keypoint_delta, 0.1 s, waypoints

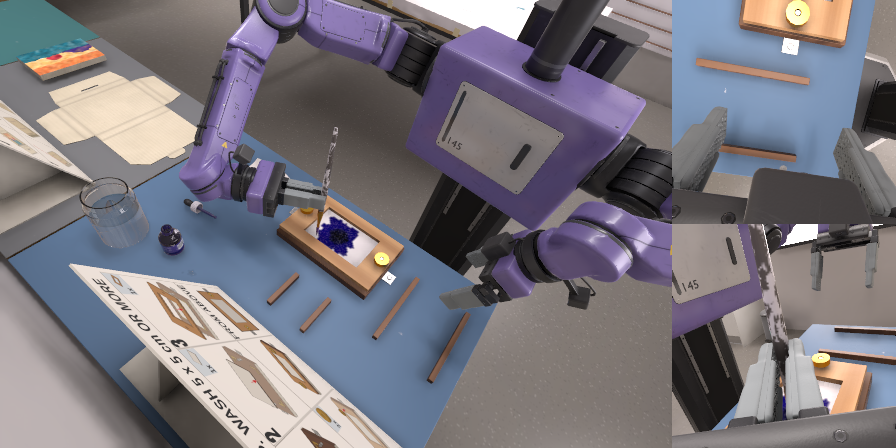R 32 479 439, 99 1 -13, -13 0 -99, 11. L 276 481 290, -32 91 25, 62 0 79, 94. Base. Camera 1395, 10 78 62, 99 -13 0

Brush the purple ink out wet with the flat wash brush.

R480478508499517500504517521 L500500501 B500500500
